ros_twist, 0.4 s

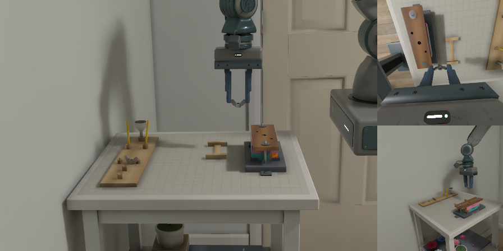R 434 149 955, 2 0 -100, 100 -2 2, 33. Base. Camera 439 1438 1242, 9 -96 -26, -100 -8 -4

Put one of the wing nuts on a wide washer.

twist: {linear: {x: -0.120, y: -0.021, z: -0.084}, angular: {x: -0.03, y: 0.00, z: 0.50}}
gripper: {position: 0.028}
cmd_vel: {linear: {x: 0.000, y: 0.000}, angular: {z: 0.000}}
